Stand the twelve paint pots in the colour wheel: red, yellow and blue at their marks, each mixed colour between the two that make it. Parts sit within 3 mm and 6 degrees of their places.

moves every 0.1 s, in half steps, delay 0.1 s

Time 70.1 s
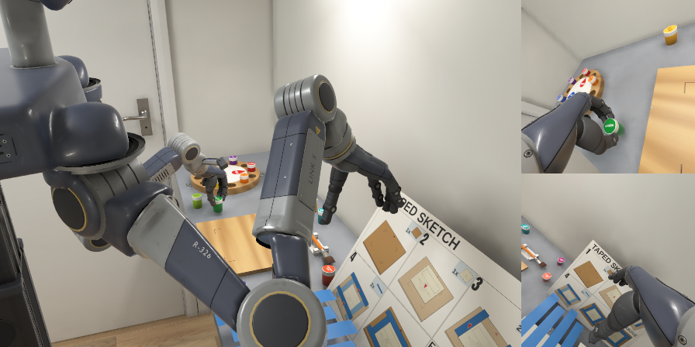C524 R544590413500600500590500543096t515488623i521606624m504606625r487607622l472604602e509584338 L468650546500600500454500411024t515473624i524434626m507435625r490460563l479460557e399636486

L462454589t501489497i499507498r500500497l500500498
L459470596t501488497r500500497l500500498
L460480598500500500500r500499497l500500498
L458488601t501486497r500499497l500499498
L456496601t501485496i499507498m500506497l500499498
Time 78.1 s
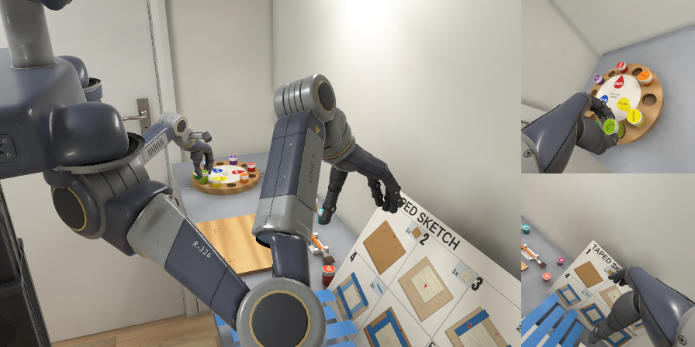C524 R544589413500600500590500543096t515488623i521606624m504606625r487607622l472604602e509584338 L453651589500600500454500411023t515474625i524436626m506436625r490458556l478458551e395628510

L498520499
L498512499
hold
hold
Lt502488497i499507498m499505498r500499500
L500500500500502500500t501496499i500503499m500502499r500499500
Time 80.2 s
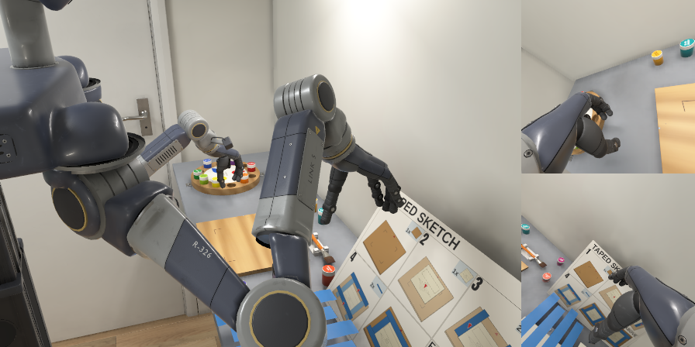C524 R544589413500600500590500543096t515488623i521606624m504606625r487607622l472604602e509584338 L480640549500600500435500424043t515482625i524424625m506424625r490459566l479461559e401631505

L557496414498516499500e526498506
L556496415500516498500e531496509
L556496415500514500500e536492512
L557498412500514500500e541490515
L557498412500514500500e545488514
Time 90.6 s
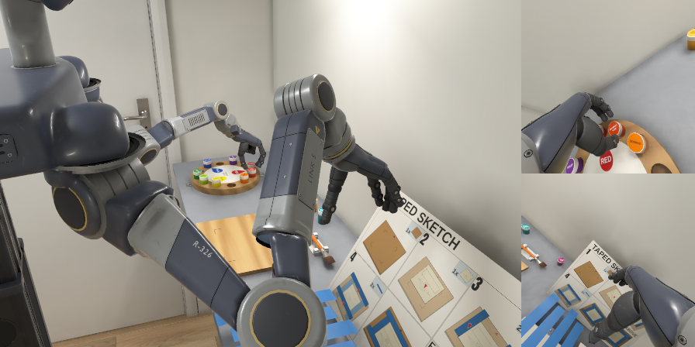C524 R544589413500600500590500543096t515488623i521606624m504606625r487607622l472604602e509584338 L495647599500600500409501459035t515477624i524427625m506428625r490457557l478458552e417605535

L559470430500478500500
L564480425498478500500r500499503l501502504
L566484424498476500500r500500502
L566490422500476498500r500500502l501501503
L564494423500476498500e543500483
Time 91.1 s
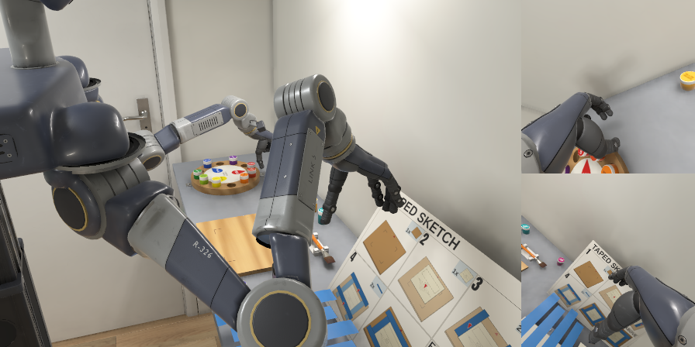C524 R544590413500600500590500543096t515488623i521606624m504606625r487607622l472604602e509584338 L513639579500600500420500440042t515482624i524425625m506424625r490459564l478461558e424608530

L564498425500476500500r500501501e550492484
L564500425500476500500e557490480
L564506423500476500500e562490475
L562510425500476500500
L561516430500478500500
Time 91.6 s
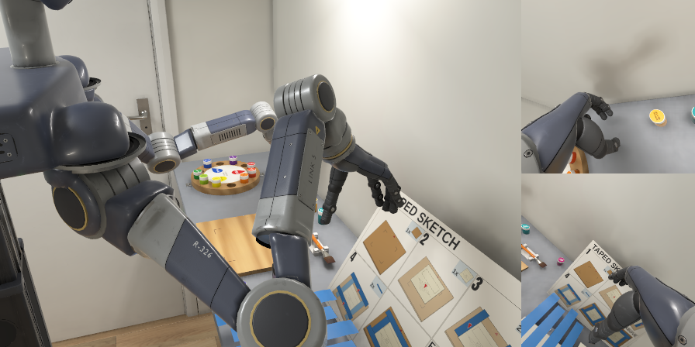C524 R544590413500600500590500543096t515488623i521606624m504606625r487607622l472604602e509584338 L531640558500600500435500424042t515482624i524425625m506424625r490460566l479461559e439606524

L555522437500480498500
L536526454500486498500
L519526475500492500500
L506516490500496500500
L500504498
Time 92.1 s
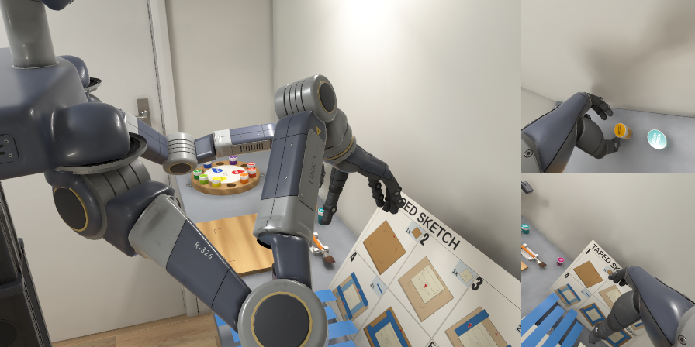C524 R544590412500600500590500543096t515488623i521606624m504606625r487607622l472604602e509584338 L542647546500600500447500415042t515482624i524425625m506424625r490460566l479461559e449604517

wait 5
L496500501
hold
hold
L498498500
hold
L498504500
L496516501
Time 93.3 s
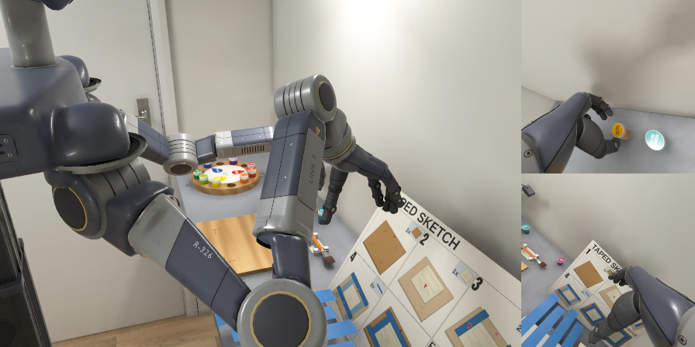C524 R544590413500600500590500543096t515488623i521606624m504606625r487607622l472604602e509584338 L542647546500600500447500415042t515482624i524425625m506424625r490460566l479461559e449604517

L496526499
L496532499
L496530499t500495500i500504500m500504500
L498522500
L498510500i500504500m500504500
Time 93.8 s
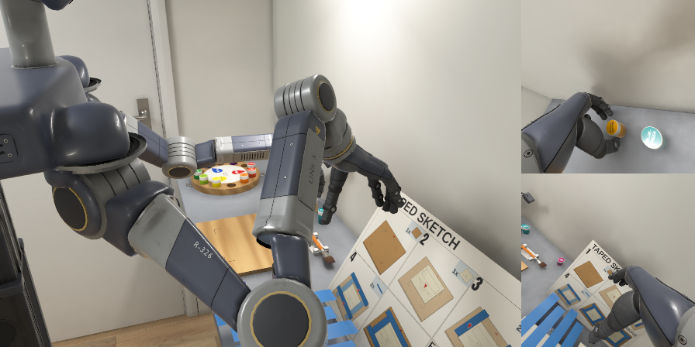C524 R544590413500600500590500543096t515488623i521606624m504606625r487607622l472604602e509584338 L542655546500600500447500415038t515479624i524427625m506426625r490460566l479461559e448606516

Lt500496500i500504500m500504500
Li500504500m500504500
Lt500496500i500504500m500504500
Lt500496500i500504500m500504500
Lt500496500i500504500m500504500
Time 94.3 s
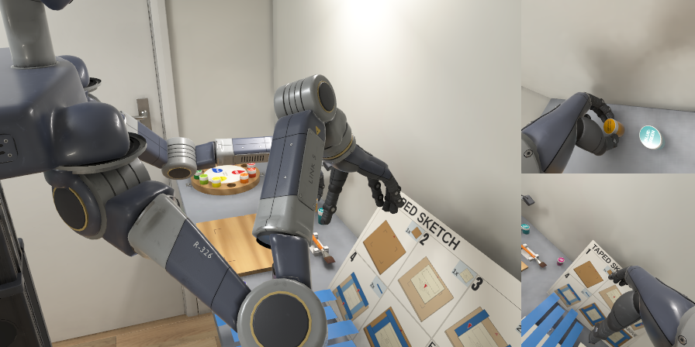C524 R544589413500600500590500543096t515488623i521606624m504606625r487607622l472604602e509584338 L542656546500600500447500415027t515474624i524433625m506433625r490460566l479461559e448606516

Lt500499500i500499500m500499500
L494488501t501494498i499502499m500502499
L489466505500498500500t501488497i499505499m500504498r500500497l500500498
L471448515500494498500t501486496i499507498m500507497l501500497e483494523
L442442533500490500500i499507498r500500497
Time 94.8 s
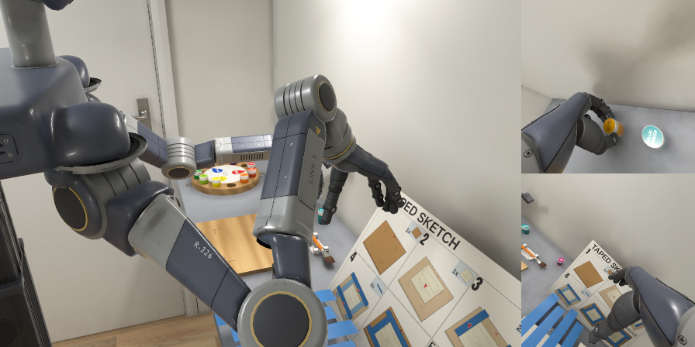C524 R544590413500600500590500543096t515488623i521606624m504606625r487607622l472604602e509584338 L540651547500600500448500415024t515472624i524433625m506433625r490460564l479461558e446606518

L419452546500484500500i499508498r500500497l501499497
L407466551498482500500
L404478554498482500500r500500497l500500498
L402484554500482502500r500499497l500500498
L400490555500482502500e439520513
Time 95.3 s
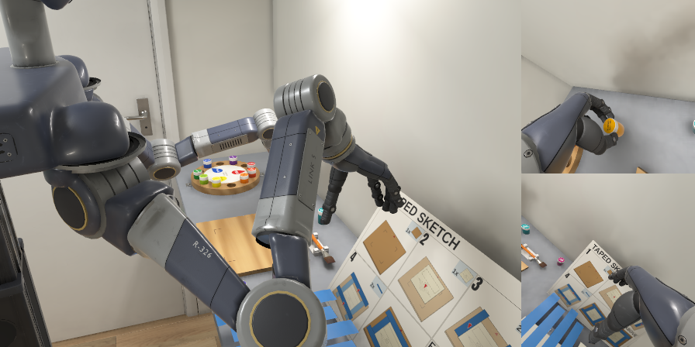C524 R544589413500600500590500543096t515488623i521606624m504606625r487607622l472604602e509584338 L520641558501600500460500409023t515472624i524434625m507434624r490460560l479460554e433611523

L400494555500482500500e441518510
L402500554500482500500r500499498l500499498
L402506554500480500500
L404512554500480502500
L407518551500482502500m499506499r500499499l500499499
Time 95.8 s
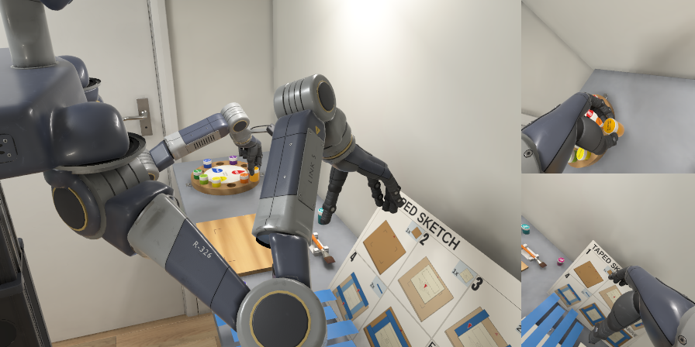C524 R544589413500600500590500543096t515488623i521606624m504606625r487607622l472604602e509584338 L494641573501600500476500403023t515472624i524434625m507434624r490459557l478459551e417617524

L423526541500486500500
L449530527500492500500e473510490
L475524514500494500500e485504497
L491512504
hold
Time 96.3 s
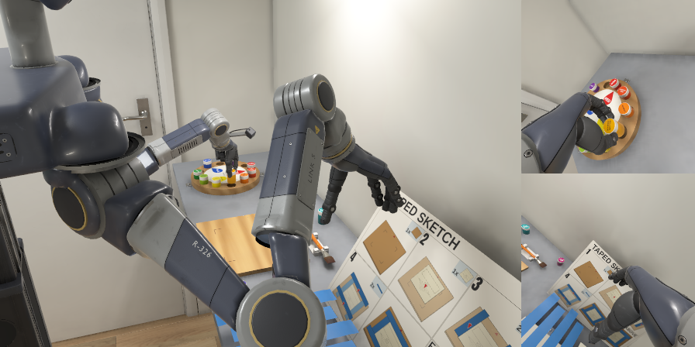C524 R544590413500600500590500543096t515488623i521606624m504606625r487607622l472604602e509584338 L477648583501600500488500401023t515472624i524434625m506434625r490458556l478458551e407621520

hold
hold
L498502499
L496506499
L496514499
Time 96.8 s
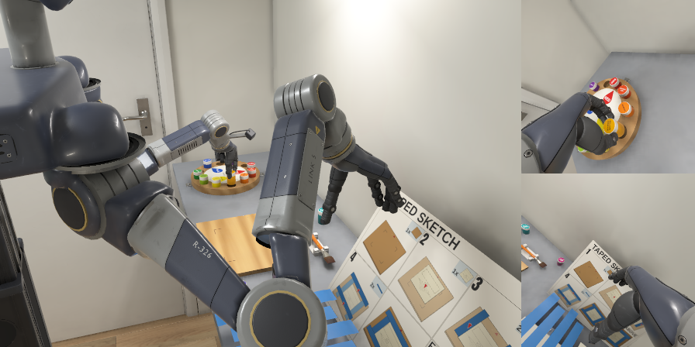C524 R544589413500600500590500543096t515488623i521606624m504606625r487607622l472604602e509584338 L477649583500600500488500401023t515472624i524434625m506434625r490458556l478458551e407622520

L498518499
L500522498
L500522498
L498512499
hold
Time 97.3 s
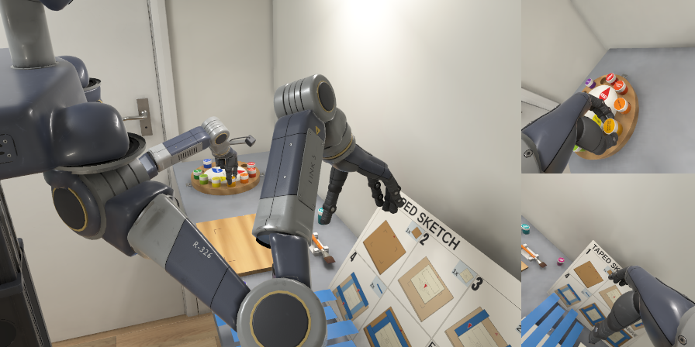C524 R544589413500600500590500543096t515488623i521606624m504606625r487607622l472604602e509584338 L477654583500600500488500401023t515472624i524434625m506434625r490458556l478458551e407623518

hold
hold
L498500500500502500500t500493499i500503499m500503499
Lt500499500i500501500m500501500
Lt500501500i500498500m500498500
L498498499t500502500i500497500m500497500
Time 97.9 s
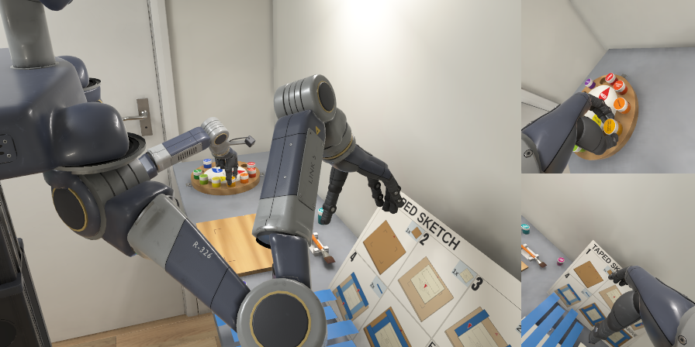C524 R544589413500600500590500543096t515488623i521606624m504606625r487607622l472604602e509584338 L477654583500600500487500401026t515474624i524433625m506434625r490458556l478458551e407623518

L500482498t500503500i500496500m500496500
L502462493t500507500i500493500m500492500r500501502l500501501
L520454473500504500500r500503503l501502505
L537460450502508500500i500496500r500501506l500501504
L553468430504512499500r500500504l501502504e521496501
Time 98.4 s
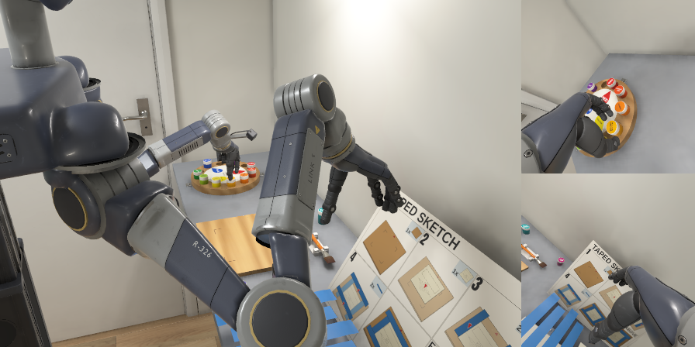C524 R544589413500600500590500543096t515488623i521606624m504606625r487607622l472604602e509584338 L481645578501600501484501401041t515481624i524425625m506425625r490460560l478460554e409622519

L560476418504514499500r500501503l501501504e525496500
L563482413502516500500r500500502l501500504
L563486413502516500500r500500502
L564488415504516499500r500500502
L564490415504516499500r500500502l500500501
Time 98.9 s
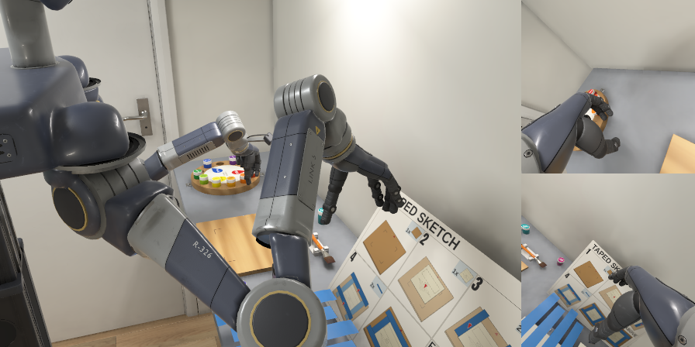C524 R544590413500600500590500543096t515488623i521606624m504606625r487607622l472604602e509584338 L497641557501600504472504404042t515482624i524425625m506425625r490460564l479461559e415622518

L565492412504514499500e545488499
L563492413504514499500
L564494415503516497500
L564496415501516498500
L564496415501516498500e555482489
